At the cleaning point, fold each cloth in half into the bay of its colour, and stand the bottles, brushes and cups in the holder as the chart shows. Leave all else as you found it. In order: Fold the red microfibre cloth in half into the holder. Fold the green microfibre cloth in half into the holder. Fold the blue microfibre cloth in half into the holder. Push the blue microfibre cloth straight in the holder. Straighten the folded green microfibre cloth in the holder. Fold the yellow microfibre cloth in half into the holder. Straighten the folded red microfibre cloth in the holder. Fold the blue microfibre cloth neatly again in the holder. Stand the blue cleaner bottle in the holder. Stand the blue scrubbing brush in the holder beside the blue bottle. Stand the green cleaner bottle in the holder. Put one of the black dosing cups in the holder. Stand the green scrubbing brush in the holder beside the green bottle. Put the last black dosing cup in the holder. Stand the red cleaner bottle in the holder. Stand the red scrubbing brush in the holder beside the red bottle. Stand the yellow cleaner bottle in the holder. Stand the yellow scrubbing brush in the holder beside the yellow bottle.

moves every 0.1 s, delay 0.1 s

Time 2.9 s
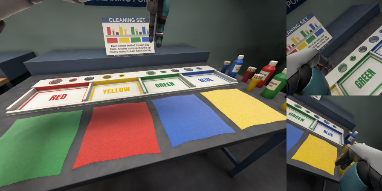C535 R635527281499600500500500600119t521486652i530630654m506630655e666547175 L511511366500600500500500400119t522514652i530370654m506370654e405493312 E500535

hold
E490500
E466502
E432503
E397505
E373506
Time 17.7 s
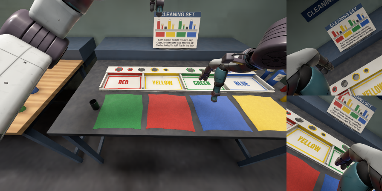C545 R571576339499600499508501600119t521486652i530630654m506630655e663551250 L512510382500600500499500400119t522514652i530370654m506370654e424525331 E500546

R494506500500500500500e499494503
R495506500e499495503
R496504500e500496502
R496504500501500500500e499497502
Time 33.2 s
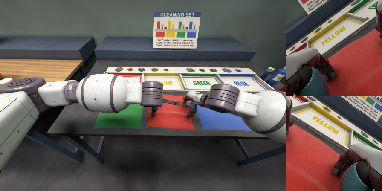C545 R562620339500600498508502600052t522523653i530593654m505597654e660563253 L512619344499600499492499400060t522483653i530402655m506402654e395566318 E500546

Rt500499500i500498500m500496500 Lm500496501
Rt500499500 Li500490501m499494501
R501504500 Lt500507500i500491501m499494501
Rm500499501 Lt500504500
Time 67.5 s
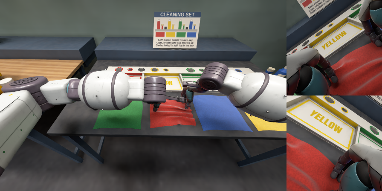C545 R562618350498598478508522597030t522533654i530583655m506584655e653567265 L515614344500600500492500400030t522467653i530417655m506417654e397566319 E500546

R500502504
R500503506
R500503508
R500502508i501504501
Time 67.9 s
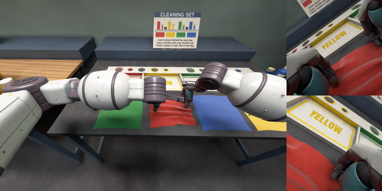C545 R562619352498598478508522597027t522533654i529580654m506582654e653567266 L515614344500600500492500400030t522467653i530417655m506417654e397566319 E500546

R500502508
R500503508i501506501m500503501
R501503508i500507501
R501503509
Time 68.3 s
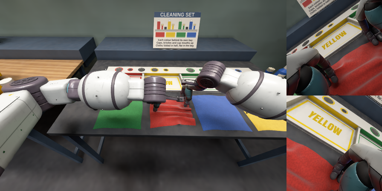C545 R562619355498598478508522597027t522533654i530579654m506581654e652568268 L515614344500600500492500400030t522467653i530417655m506417654e397566320 E500546

R500503509i500508502m499504502
R500503509i500509502m499505502
R501503509
R501503507i500510502m500506501
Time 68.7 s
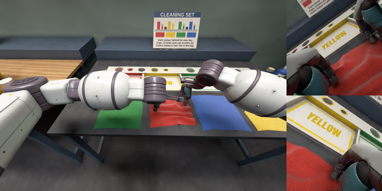C545 R562619358498598478508522597028t522533654i530580654m505581654e651569270 L515614344500600500492500400030t522467653i530417655m506417654e397566320 E500546

hold
Ri500510502
R500504502i500511503m500505502
Ri500511502
R501503502i500512502
R501501502
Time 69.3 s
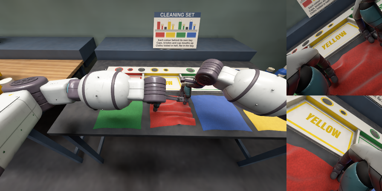C545 R562619359498598479508521597029t522533654i530581654m506584654e650569270 L515614344500600500492500400030t522467653i530417655m506417654e397566320 E500546

R501498502i500512502
R501494500
R500491497m500501501
R500490493502500500500i501500500m500497499
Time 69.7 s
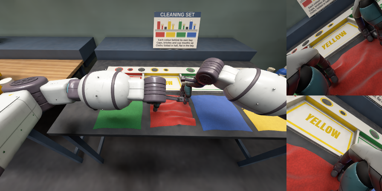C545 R562618359498598478508522597036t522533654i530591656m506587656e650568270 L515614344500600500492500400030t522467653i530417655m506417654e397566319 E500546

R500492489504500500500i500492499m500496499
R501496486506500500500i500491499
R500498484506500500500i500493499
R500500482506500499500
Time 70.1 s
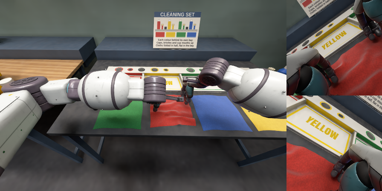C545 R562615355498599483508517598032t522533654i530586656m506584655e653567267 L515614344500600500492500400030t522467653i530417655m506417654e397566319 E500546

R499501482505500499500
R499501482505500500500
R500500482505500500500
R500500482506500500500
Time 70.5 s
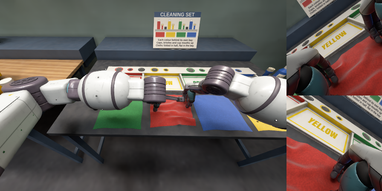C545 R562615348499600491508509599031t522532654i530584655m506584655e656566260 L515614344500600500492500400030t522467653i530417655m506417654e397566319 E500546

R500500482505500499500e508493486
R499501485504500499500
R500500490503500500500
R500500494
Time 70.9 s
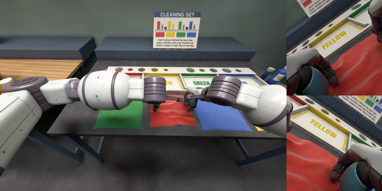C545 R562615342500600499508501600031t522532654i530584655m506584655e659564255 L515614344500600500492500400030t522467653i530417655m506417654e397566319 E500546

L500500500
R500500500500500500500
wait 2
R500502500 L500501500
R501503500 L501503500
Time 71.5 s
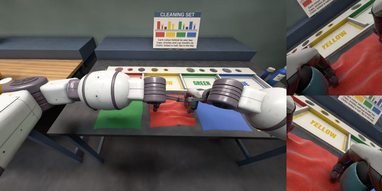C545 R562615340500600500508500600031t522532654i530584655m506584655e660563253 L515614344500600500492500400030t522467653i530417655m506417654e397566319 E500546

R501506501 L501505501
R501507501 L501507501
R501508501 L501507501
R501507500 L501507500
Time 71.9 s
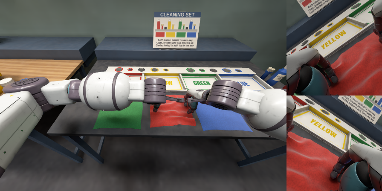C545 R562617340500600500508500600031t522532654i530584655m506584655e660564253 L515616344500600500492500400030t522467653i530417655m506417654e397567319 E500546

R502506500 L501505500
R501505500 L501504500
hold
L500501501
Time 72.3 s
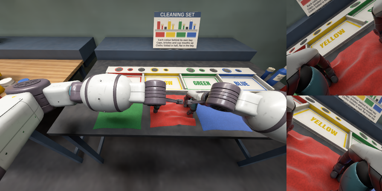C545 R563619341500600500508500600031t522532654i530584655m506584655e660565252 L516618344500600500492500400030t522467653i530417655m506417654e398568319 E500546

hold
hold
hold
R500501500 L500501500
R500502500 L500503500
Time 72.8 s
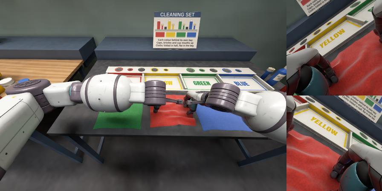C545 R563619341500600500508500600031t522532654i530584655m506584655e660565252 L516618345500600500492500400030t522467653i530417655m506417654e398568319 E500546

R500504500 L500504500
R500504500 L500504500
R500505500 L500505500
hold
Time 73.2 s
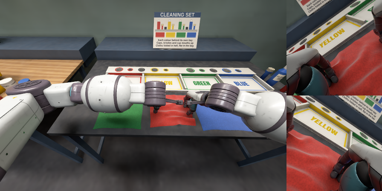C545 R563620341500600500508500600031t522533653i530584655m506584655e660565252 L516619345500600500492500400030t522467653i530417655m506417654e398569319 E500546

hold
Rm500499499 L500504500t499500500
R500504500t500500499
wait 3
Ri499500499
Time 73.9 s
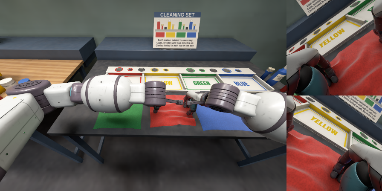C545 R563620341500600500508500600030t521532653i530583655m506583654e660565252 L516619345500600500492500400030t521467653i530417655m506417654e398569319 E500546

Rt500501500i499497499
Rt500505500i500495499m500499500
Rt501508499i500493499m500497500
R501504501t501511498i500493498m500496499 L500505500t499501500
R501504502499500500500t501509498i500495499
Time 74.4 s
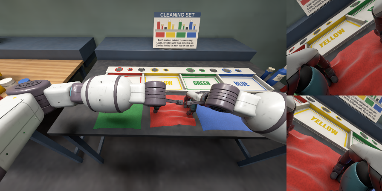C545 R563620341500600500508500600026t521534653i530579654m506582654e660565252 L516619345500600500492500400030t521467653i530417655m506416654e398569319 E500546

R500504501t500503500i500498500m500498500
R500504501t500501500 Lt500499500i500502500m500502500
R500504500 Lt500497500m500501500
R500505500m500499500 Lt501492499i500505499m500502500
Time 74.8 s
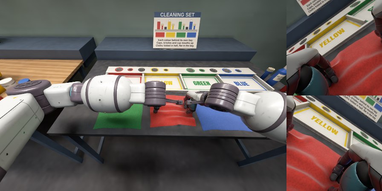C545 R563620341500600499508501600016t522541652i530575653m506579653e660565252 L516619345500600500492500400030t521467653i530417655m506417654e398569319 E500546

Rt500498501i500501501m500499501 Lt501486497i500508498m500505499
Rt500499501 Lt501485497i500508498
Rt500503500i500498500m500498500 Lt501488497m500506499
Rt500508498i500495498m500496499 Li500505499
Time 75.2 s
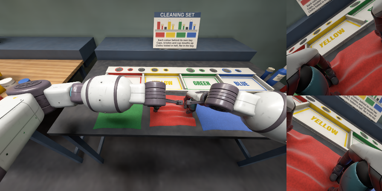C545 R563620341500600500508500600015t522541652i530574653m506579654e660565253 L516619345500600500492500400016t522458651i530423653m506418654e398569319 E500546

Rt500509497i500494498m500495499 Lt500494498m500504499
L500504500i500505499
L500505500t500495499i500505499m500503500
Rt500503500i500498500 Lt500495499m500502500
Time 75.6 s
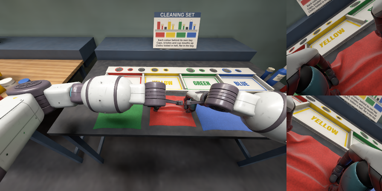C545 R563620341500600499508501600005t522547650i530569652m506576653e660566253 L516619345500600500492500400010t523455651i530425653m506423653e398569319 E500546

L500505500i500505499m500502500
R500505498i500498500m500498500 Lt500494499i500506499m500502500
Rt500503499i500497499m500497500
R500506499m501496500 L500505500t500493498i500506498m500502499
L500505500i500507498m500502499
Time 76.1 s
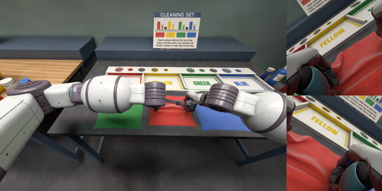C545 R563620341500600500508500600002t522550650i530569652m505575653e660566252 L516619345501600500492500400009t523454651i530425654m506425653e398570319 E500546

Ri500498500 Lt500493498
Rm500497500
Rt500501500
Lt500496499m500501501
